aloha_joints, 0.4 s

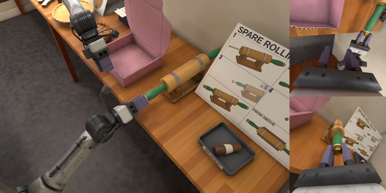R joints -3 12 -16 119 -6 -22 146, 510 -149 85, 96 26 0, 17 -62 76, 25. L joints 78 38 -93 121 -110 51 -78, 437 23 125, 15 -56 -82, 22 -79 58, 42. Torso joints 326. Base. Camera 360 -553 683, 23 56 -80, 92 -40 -2
[1.366, 0.657, -1.632, 2.115, -1.925, 0.893, -1.358, 0.44, -0.058, 0.215, -0.287, 2.070, -0.100, -0.390, 2.554, 0.26, 0.326, 0.000, 0.000, 0.000]

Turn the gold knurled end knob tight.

[1.366, 0.657, -1.632, 2.115, -1.925, 0.893, -1.358, 0.44, -0.057, 0.215, -0.287, 2.071, -0.095, -0.395, 2.557, 0.68, 0.326, 0.000, 0.000, 0.000]
